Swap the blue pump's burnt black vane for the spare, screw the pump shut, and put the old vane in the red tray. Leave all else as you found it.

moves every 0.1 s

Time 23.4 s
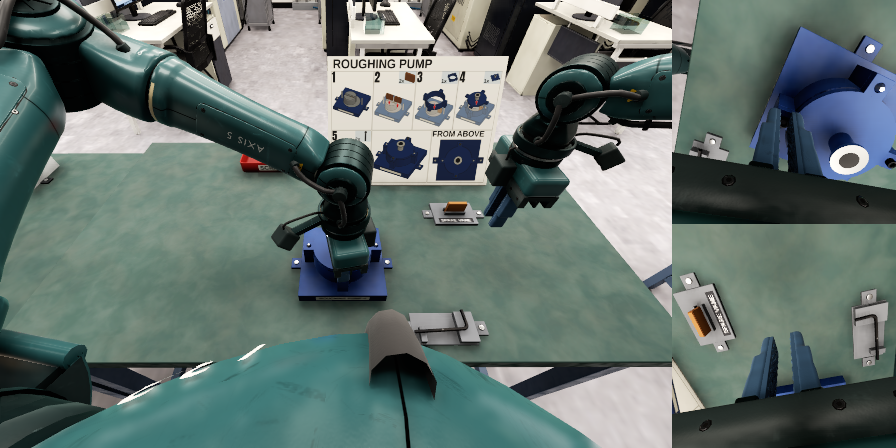C548 R564588333500600500501500400014e610511278 L500604317500600500481500598009e431521324 E510549

hold
L500499501500475501500
L500499501500451501500
L500499501501439501500
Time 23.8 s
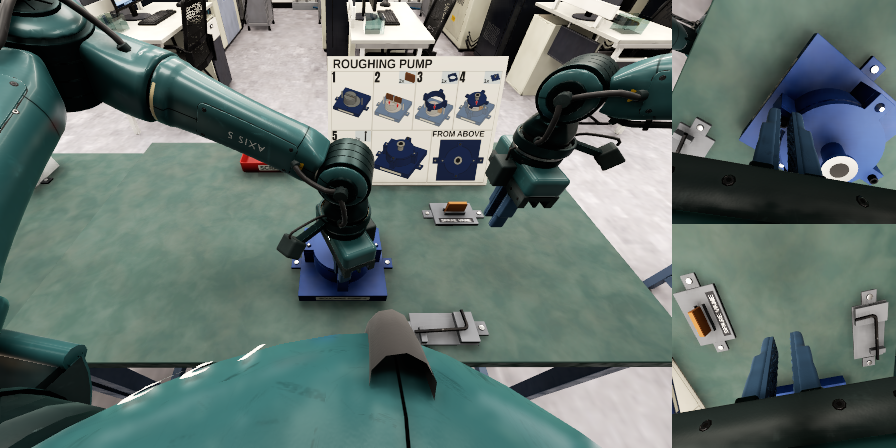C548 R564588333500600500501500400014e610511277 L500604317500600499451501587009e431520324 E510549

L500499502501438501500e502493499
L500499502501438501500
L499499502501438501500
L499499502501438501500e503492498
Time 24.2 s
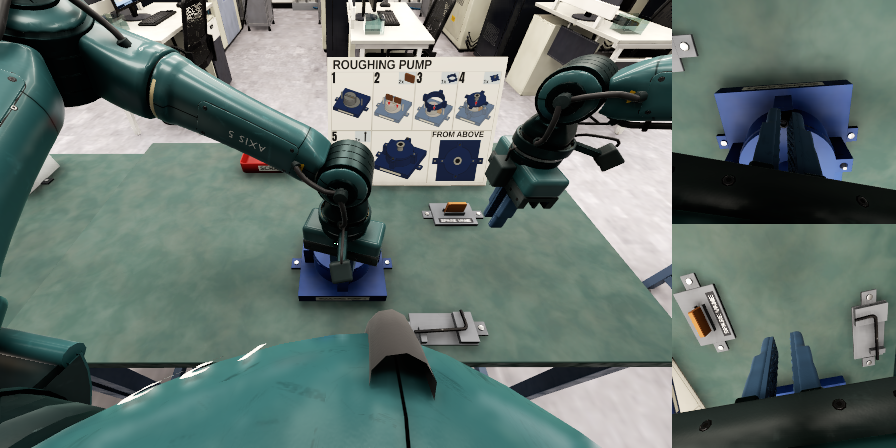C548 R564589333500600500501500400014e610511278 L500604317500600499402500519009e432519324 E510549

L499499502501438501500
L498499502500438502500
L498499502500437502500
L498499502501437502500e503491498
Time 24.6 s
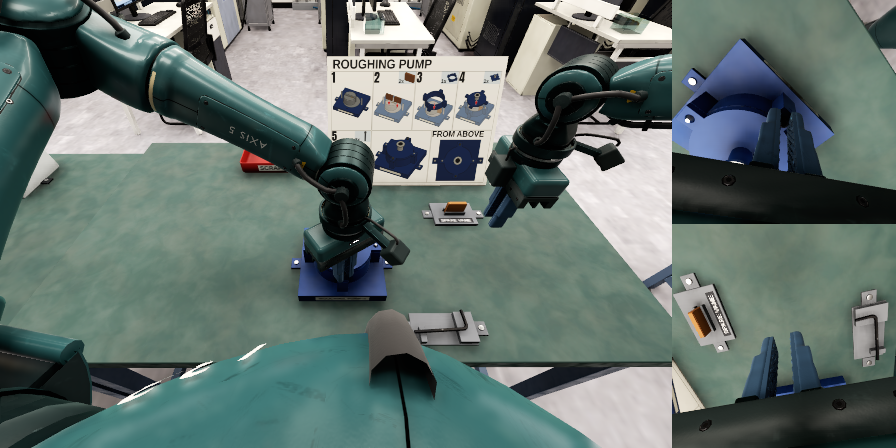C548 R564588333500600500501500400014e610511277 L501604317500600499423500436009e433517323 E510549

L497500502501438502500
L497500502501438502500
L497500501500437502500e505488497
L497500501500437502500
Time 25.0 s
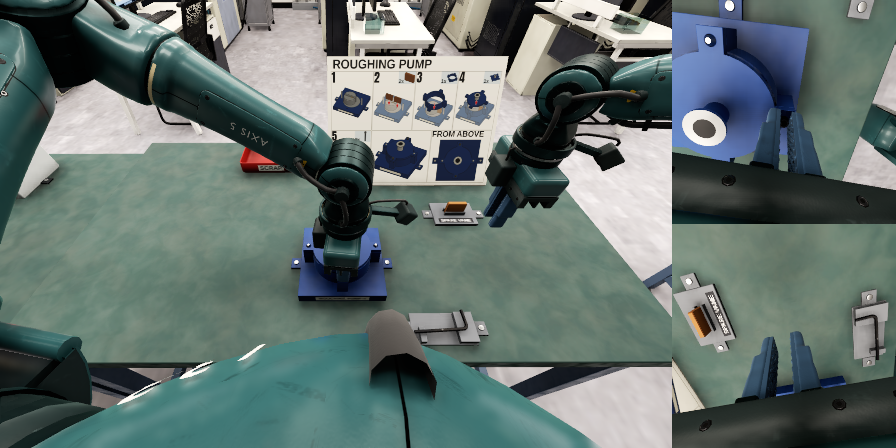C548 R564588333500600500501500400014e610511277 L501604317501600499499499400009e435513322 E510549

L497500501501438502500
L497500501500438502500
L497500500500437502500
L497500500500438502500
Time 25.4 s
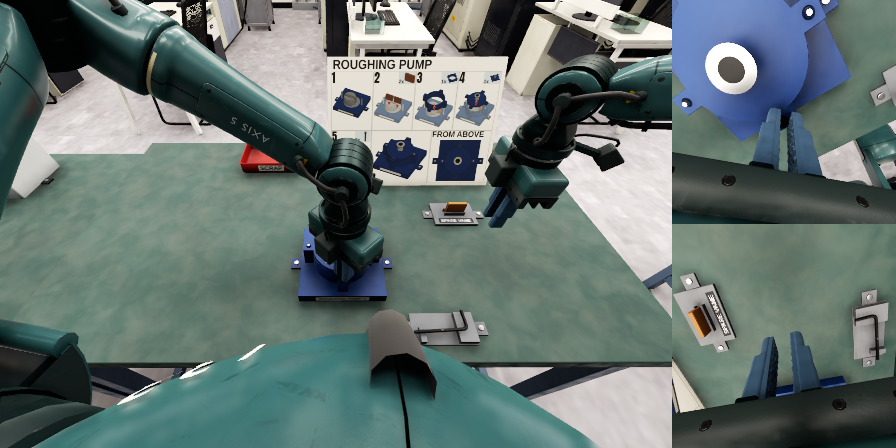C548 R564589333500600500501500400014e610511278 L501604317501600500577499436009e436510321 E510549

L497500500500438502500e508487495
L497500500500438502500
L498500500500438502500
L498500499500438502500
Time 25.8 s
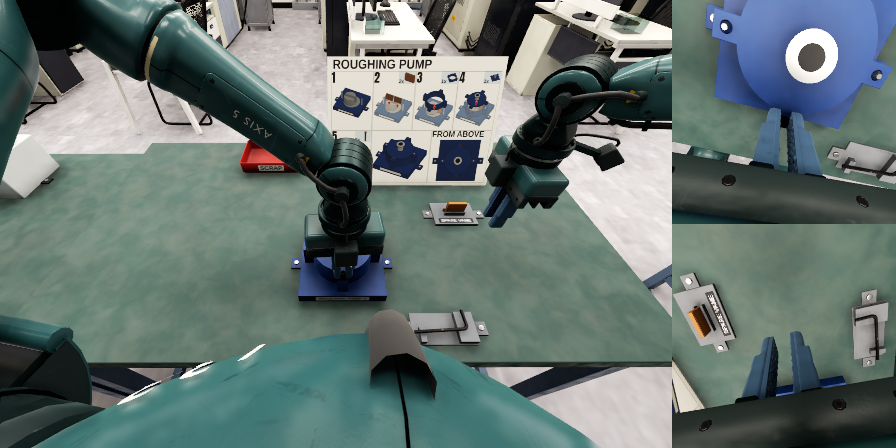C548 R564588333500600500501500400014e610511278 L500604317501600500599499517009e439505320 E510549

L498500500500438502500
L499500500500439501500
L499500500500442501500e513485492
L499500500500464501500
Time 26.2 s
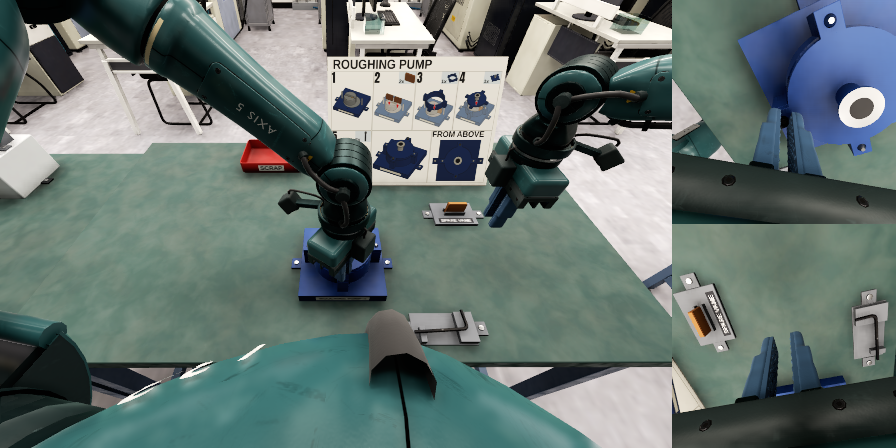C548 R564588333500600500501500400014e610511278 L500604317501600500559500581009e444500317 E510549

L499500500500486501500
hold
L499500500500500500500
L499500500500500500513
